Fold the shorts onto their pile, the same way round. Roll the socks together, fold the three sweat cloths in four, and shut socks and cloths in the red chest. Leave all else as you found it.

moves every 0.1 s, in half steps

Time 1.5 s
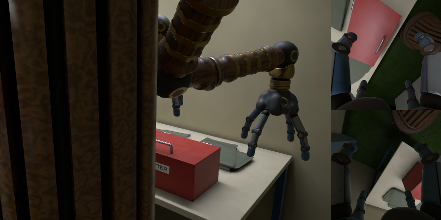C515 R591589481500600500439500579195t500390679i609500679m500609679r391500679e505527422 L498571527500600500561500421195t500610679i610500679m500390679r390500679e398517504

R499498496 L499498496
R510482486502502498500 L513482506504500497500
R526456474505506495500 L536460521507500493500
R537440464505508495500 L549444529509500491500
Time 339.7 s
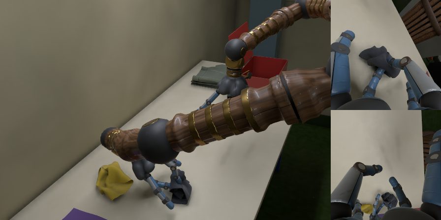C528 R562670556500600499497499400035t500473679i643500660m500527679r357500661e648573610 L500702491576564488564423490008t500515680i616500677m500487676r384500677e493608418

L500482498500500506500t500501496i517500491m500500498r483500491
L496480498502500512500t500511499i527500483m500487502r477500487
L482472498505500522500t500511500i523500484m500485503r480500487
L472468501505500528500t500511500m500485503r485500489
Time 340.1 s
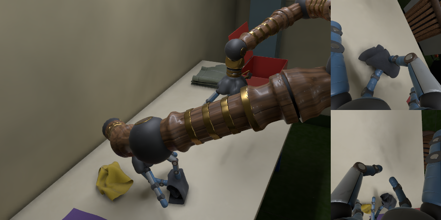C528 R562670556500600499497499400035t500473679i643500660m500527679r357500661e648573610 L497698491567574489573433489030t500526679i642500661m500476678r361500663e489604412

L480476501505500520500t500505501i507500494m500492502r491500492
Lt500501500m500498500
Lm500501500r497500497
Lt500498500m500502500r497500497
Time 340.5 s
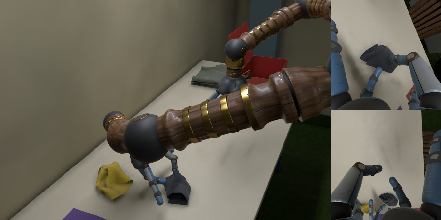C528 R562670556500600499497499400035t500473679i643500660m500527679r357500661e648573610 L495696491562578490577437488037t500528679i646500657m500471679r358500661e486600408

Lr497500497
Lr497500497
L502494496500500504500t500504500m500496500e496490504
L506482496502500514500t500505500r497500497e486472488
L510472496503500522500
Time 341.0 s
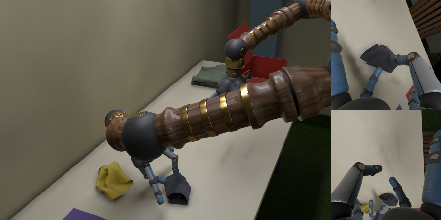C528 R562670556500600499497499400035t500473679i643500660m500527679r357500661e648572610 L495695491559581491580441488040t500530679i646500657m500470679r359500662e485596406

L512468494505498524500
L512466496505500526500m500499500r497500497
L512468496505500526500r497500497
L512468492505502524500r494500495
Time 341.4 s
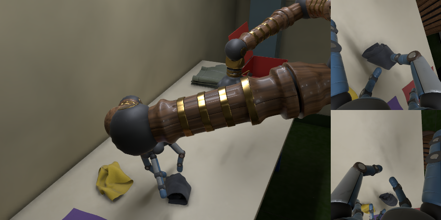C528 R562670556500600499497499400035t500473679i643500660m500527679r357500661e648573610 L497688491541591493590458486044t500532679i646500657m500468679r361500664e481587399

L507464478507510522500r493500494
L503460464509518522500e487448464
L501460458509520524500
L501460458507520524500
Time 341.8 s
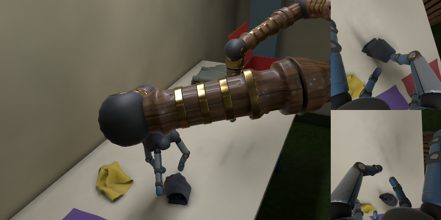C528 R562670556500600499497499400035t500473679i643500660m500527679r357500661e648573610 L497680485523597495594476474044t500532679i646500657m500468679r354500658e478575390

L501460460507520522500
L501462460507520522500
L501462458507520524500
L501466464507518520500e499452470
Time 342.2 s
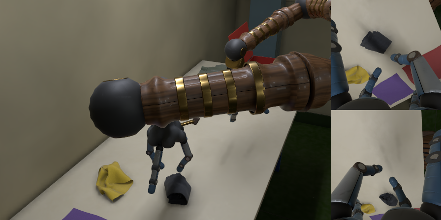C528 R562670556500600499497499400035t500473679i643500660m500527679r357500661e648573610 L497672476505600499591495459044t500532679i646500657m500468679r354500658e477565381

L499482480e500472486
L500494494500502502500e500496500
hold
hold
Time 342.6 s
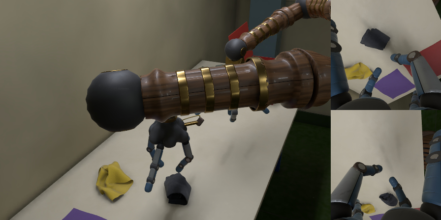C528 R562670556500600499497499400035t500473679i643500660m500527679r357500661e648572610 L496670474500600500589500455044t500532679i646500657m500468679r354500658e477561379

hold
R486500482502514500500t500499500m500501500 L483492478500512500500t500501500m500499500
R469500469502528500500t500493500m500507500 L463486461500522500500t500506500m500494500
R463502465500534500500t500488500m500512500 L453484455500526500500t500512500m500488500
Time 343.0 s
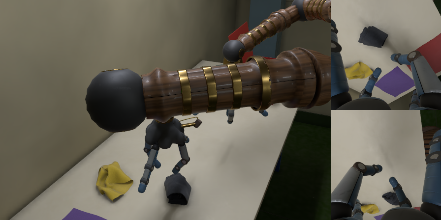C528 R559670553500600500486500401038t500471679i643500660m500529679r357500661e643575609 L492668470500600500585500448047t500534679i646500657m500467679r354500658e478559374

R463502465500534500500t500484500m500517500 L453484457500526500500t500516500m500484500e507474464
R463502465500534500500t500482500m500518500 L455484459500526500500t500517500m500482500
R465502467500534500500t500482500m500519500 L457484459500526500500
R465504467500532500500t500482500m500519500 L457484457500526500500
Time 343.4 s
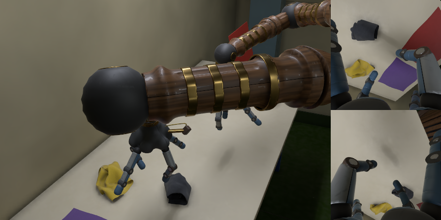C528 R551671545500600500460500408078t500450679i643500660m500548679r357500661e633583607 L482665461500600500572500431084t500553679i646500657m500448679r354500658e480554365

R465502467500532502500t500485500m500516500 L457482459500524502500e509484470
R465502465500534502500m500511500 L457484459500524502500e509480472
R465502467500534500500 L455484459500526500500e509484474
R463502467500532500500 L455484459500526500500
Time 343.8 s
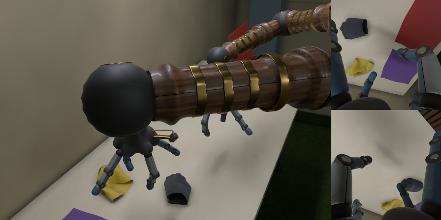C528 R542672538500600500438500422108t500436679i643500660m500564679r357500661e623590603 L472662452500600500557500418089t500554679i646500657m500446679r354500658e483549357

R465504467502532500500 L457486459500526500500
R461508455500532502500e443526475 L461488463500526500500
R457512447500532502500 L463492467500528502500
R455514443500534500500 L465494467500530502500
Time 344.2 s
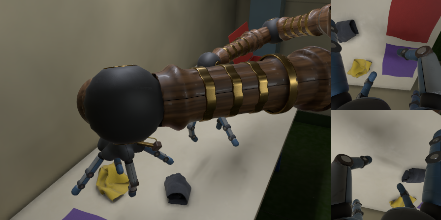C528 R533674529500600500420500440109t500436679i643500660m500565679r357500661e611596598 L462660444500600500538500408089t500554679i646500657m500446679r354500658e485548350

R455514443500534500500 L465494467498530500500e504494492
R457514443500532502500 L467496469498528500500e504494492
R455514443500532502500 L465496469500528502500e506504486
R455514443500532502500 L467494469500530500500e506504486
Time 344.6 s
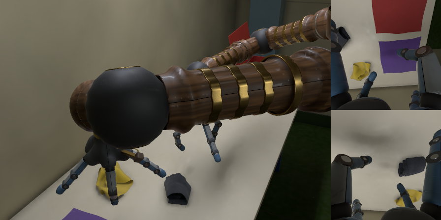C528 R522677516501600500407501463109t500436679i643500660m500565679r357500661e597604588 L454659437500600500516500401089t500554679i646500657m500446679r354500658e487547346

R457512443500532502500 L467494469500530500500e504500492
R457512443500534502500 L467494469500528502500
R457514443500534502500 L465494469500528502500
R457514445500532502500e449518447 L465494471500530500500
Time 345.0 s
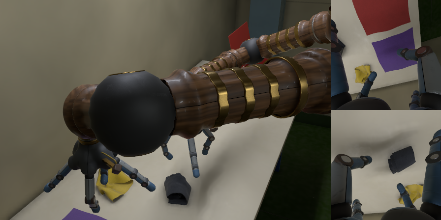C528 R512681503501600500401501489109t500436679i643500660m500565679r357500661e585610577 L446658430500600500493500400089t500554679i646500657m500446679r354500658e489547342

R457516447500530502500e453516447 L469494471500528500500
R469528457500524502500e467520455 L484496482498516502500
R483542464500514502500
R489550472500510504500 L504496504
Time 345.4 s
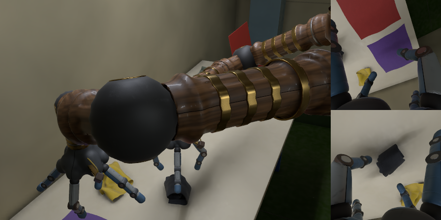C528 R504687493501600501400501507109t500435679i643500660m500565679r357500661e577614567 L441658426500600500480500402089t500554679i646500657m500446679r354500658e489548341

R489546474500510504500
R496526484498506502500
R500506494
hold
